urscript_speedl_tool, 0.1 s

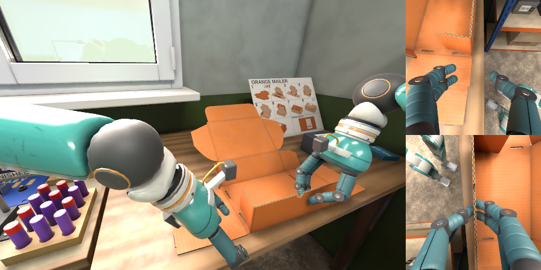R 239 263 261, -34 93 -11, -33 -1 94, 0, tips 0 -5 144, 12 9 146, -12 8 145. L 48 275 191, 54 82 20, 34 0 -94, 60, tips 0 39 146, 12 -39 147, -12 -37 147. Base. Head 9 24. Camera 318, 0 40 92, 100 0 0

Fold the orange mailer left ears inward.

speedl(in_tool([0.000, 0.000, 0.000, 0.00, 0.00, 0.00]), a=5) # right
rq_move(255) # right
set_thumb([0.000, 0.000, 0.000]) # right
set_index([0.000, 0.000, 0.000]) # right
set_middle([0.000, 0.000, 0.000]) # right
speedl(in_tool([-0.151, -0.074, -0.098, 0.36, 0.16, -0.25]), a=5) # left
rq_move(125) # left
set_thumb([0.000, 0.027, 0.008]) # left
set_index([0.000, -0.018, 0.001]) # left
set_middle([0.000, -0.022, 0.000]) # left
set_base([0.000, 0.000, 0.00])
set_head([0.00, 0.00])
